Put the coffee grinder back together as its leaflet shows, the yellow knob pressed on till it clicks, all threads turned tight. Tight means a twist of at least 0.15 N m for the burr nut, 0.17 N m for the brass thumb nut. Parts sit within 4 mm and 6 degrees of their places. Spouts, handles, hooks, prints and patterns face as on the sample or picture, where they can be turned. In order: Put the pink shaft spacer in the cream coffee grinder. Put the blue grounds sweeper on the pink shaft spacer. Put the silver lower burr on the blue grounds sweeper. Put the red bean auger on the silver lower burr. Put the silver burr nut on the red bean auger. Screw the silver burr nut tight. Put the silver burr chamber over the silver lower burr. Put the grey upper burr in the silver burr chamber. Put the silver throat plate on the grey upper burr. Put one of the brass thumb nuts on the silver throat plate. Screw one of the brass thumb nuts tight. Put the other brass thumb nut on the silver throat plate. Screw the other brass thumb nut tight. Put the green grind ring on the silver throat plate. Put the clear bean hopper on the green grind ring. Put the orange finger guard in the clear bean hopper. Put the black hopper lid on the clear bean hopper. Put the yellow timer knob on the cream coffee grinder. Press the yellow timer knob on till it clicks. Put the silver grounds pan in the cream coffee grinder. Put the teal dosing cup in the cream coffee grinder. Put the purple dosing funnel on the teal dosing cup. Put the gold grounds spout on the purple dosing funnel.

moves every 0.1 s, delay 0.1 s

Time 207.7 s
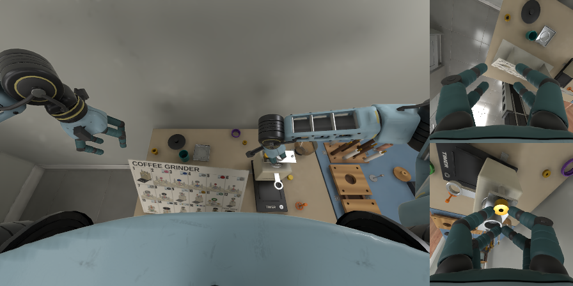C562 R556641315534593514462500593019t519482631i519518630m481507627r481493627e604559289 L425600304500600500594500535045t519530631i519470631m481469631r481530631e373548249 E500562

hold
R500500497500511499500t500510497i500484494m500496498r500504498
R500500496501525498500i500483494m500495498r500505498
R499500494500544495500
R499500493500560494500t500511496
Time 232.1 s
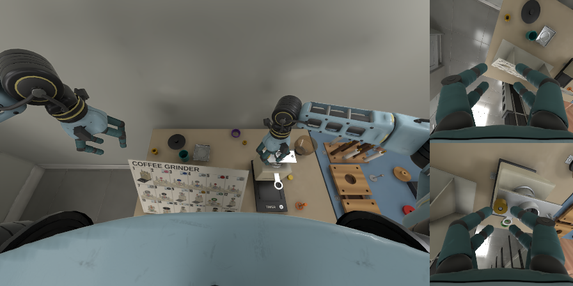C562 R553640310510597478593499536028t518478631i519522631m481521631r481478631e611565281 L425600304500600500594500535045t519530631i519470631m481469631r481530631e372548249 E500562

R503497507485426486500
R502497507490425487500
R501498506495424491500
R501498506499424495500
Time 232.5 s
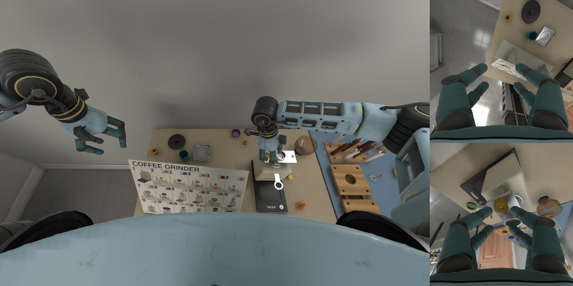C562 R555639312539591484540499592028t518478631i519522631m481521631r481478631e601565290 L425600304500600500594500535045t519530631i519470631m481469631r481530631e373548248 E500562

R501501505500426498500
R500503504500432500500
R500505503500449501500
R499506502499468501500
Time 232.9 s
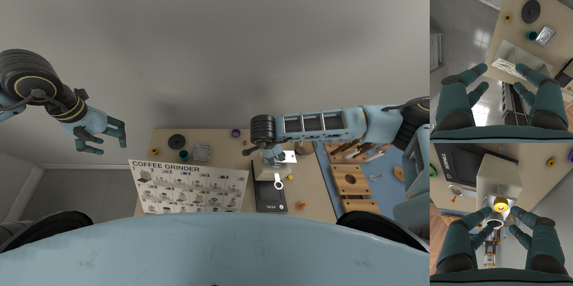C562 R555640315541590516465500594028t518478631i519522631m481521631r481478631e601562292 L425600304500600500594500535045t519530631i519470631m481469631r481530631e373548249 E500562

hold
R500503500
R500501499500498500500
hold
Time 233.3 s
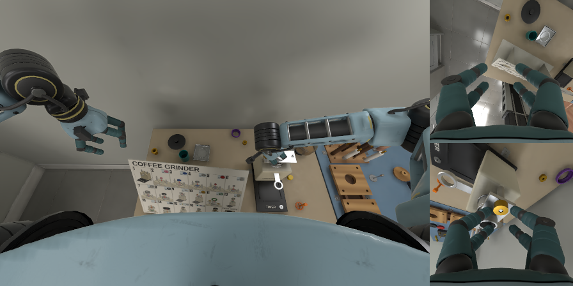C562 R555641316537590523447500585028t518478631i519522631m481521631r481478631e603561290 L425600304500600500594500535045t519530631i519470631m481469631r481530631e373548249 E500562

hold
hold
Rt501510500i500494500m500491500r500510500
hold
Rt500503500i500494500m500495500r500504500
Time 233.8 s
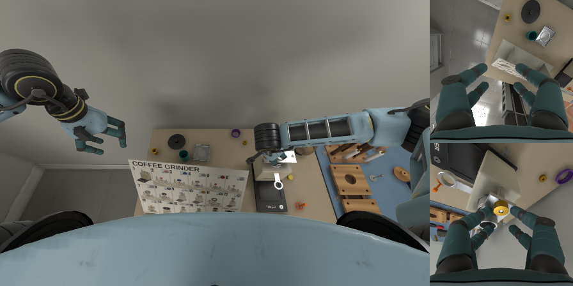C562 R555642316537590523446500584025t518480631i519521631m481520631r481480631e603561290 L425600304500600500594500535045t519530631i519470631m481469631r481530631e373548249 E500562

Ri500498499m500498500r500502500
Rt500514494i500481492m500485493r500515493
Rt500525488i500466482m500470483r500530483
Rt500532482i500457471m500464473r500536473
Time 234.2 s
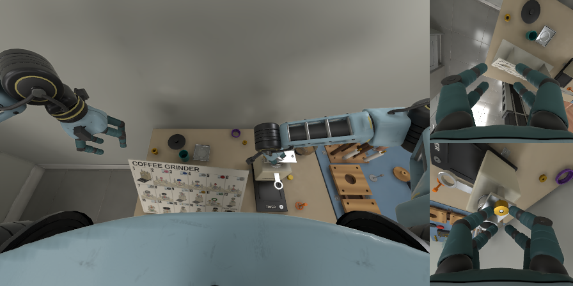C562 R555642316537590523446500584019t518483631i519518631m481507628r481493628e603561290 L425600304500600500594500535045t519530631i519470631m481469631r481530631e373548249 E500562

Ri500458472m500471478r500529478
hold
hold
R500499499500502500500
R500499499500506500500
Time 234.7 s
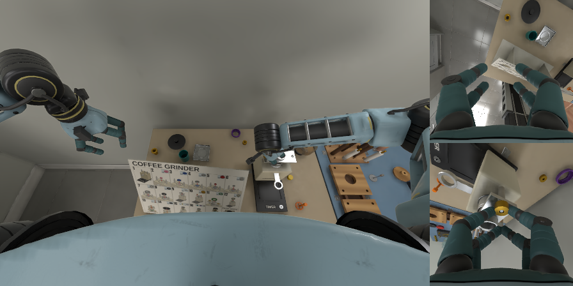C562 R555642316537590523446500584018t518484630i519518631m481505627r481495627e603561290 L425600304500600500594500535045t519530631i519470631m481469631r481530631e372548249 E500562

R500499498500519500500
R501499496501537500500
R501499495500555499500e485511509
R500499494500568499500e485512508
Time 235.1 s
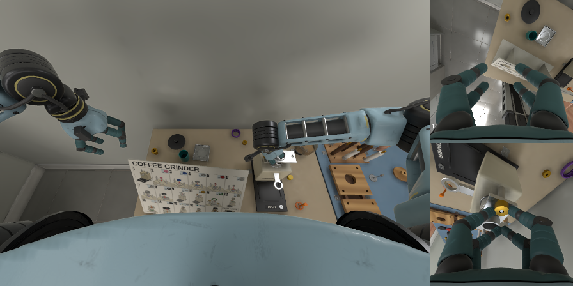C562 R555642315541590515467500594018t518484630i519518631m481505627r481495627e600563292 L425600304500600500594500535045t519530631i519470631m481469631r481530631e372548249 E500562

R499499493500574501500
R499500493502576505500
R499500492506576510500
R498501492511575513500
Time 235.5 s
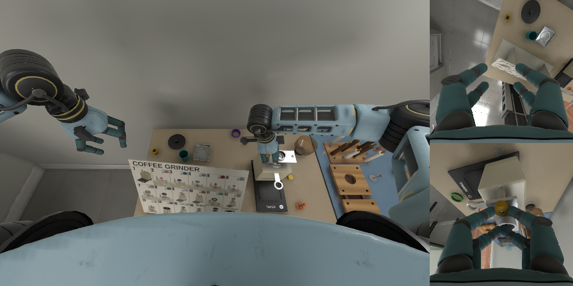C562 R555642312541590487531500595018t518484630i519518631m481505627r481495627e599566292 L425600304500600500594500535045t519530631i519470631m481469631r481530631e373548249 E500562

R497502492515575514500
R495502493517576511500
R493502495517576507500
R492502496516577503500
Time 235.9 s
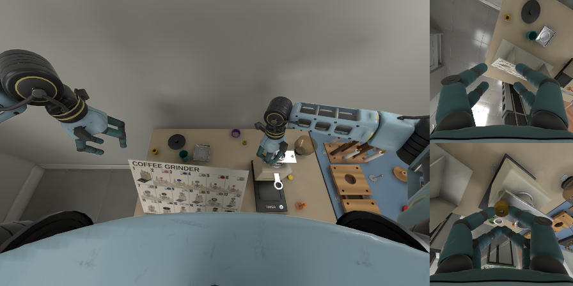C562 R553643310512597478590499544018t518484630i519518631m481505627r481495627e608567283 L425600304500600500594500535045t519530631i519470631m481469631r481530631e373548249 E500562

R491502499515577500500
R491502501512578498500e509501487
R491501504508578498500
R492500506505578498500t501529484i500458471
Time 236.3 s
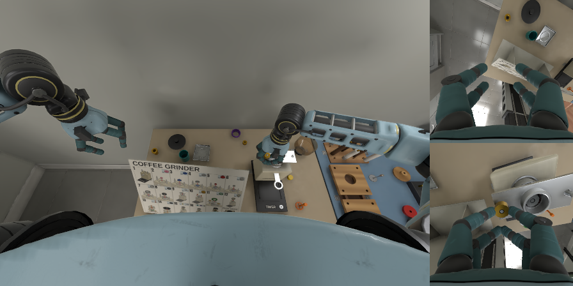C562 R550644310498600491594499465018t518484630i519518631m481505627r481495627e614568276 L425600304500600500594500535045t519530631i519470631m481469631r481530631e373548249 E500562

R494500508502579499500
R496500509501579500500
R499500511501580500500
R501500511500579500500
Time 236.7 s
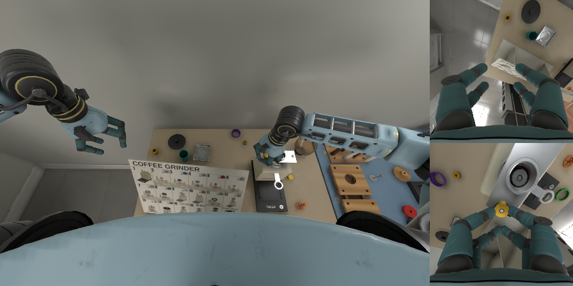C562 R548644312495600498538500408018t518484630i519518631m481505627r481495627e614569275 L425600304500600500594500535045t519530631i519470631m481469631r481530631e373548249 E500562

R501500499500500500500
hold
hold
hold
